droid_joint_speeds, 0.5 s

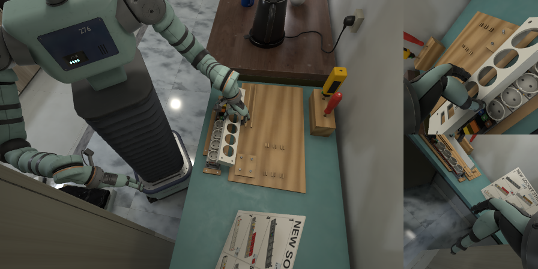R joints 34 29 -38 101 75 -82 12, 439 -50 109, 0 0 -100, 47 88 0, 81, tips 13 -10 103, 18 89 104, 3 90 105. L joints 2 28 11 117 71 -141 109, 343 398 95, -19 -29 -94, -53 -78 34, 55, tips 13 -6 105, 18 -73 106, 3 -74 105. Torso joints 370. Base. Camera 769 163 819, -50 12 -86, 38 92 -9

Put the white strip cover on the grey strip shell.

[0.00, 0.00, 0.00, 0.00, 0.00, 0.00, 0.00, 0.00, 0.000, 0.000, 0.000, 0.000, 0.000, 0.000, 0.000, 0.000, 0.000, -0.10, 0.02, -0.15, 0.11, 0.14, -0.06, 0.25, 0.50, 0.000, 0.000, 0.000, 0.000, 0.000, 0.000, 0.000, 0.000, 0.000, 0.000, 0.000, 0.000, 0.000]
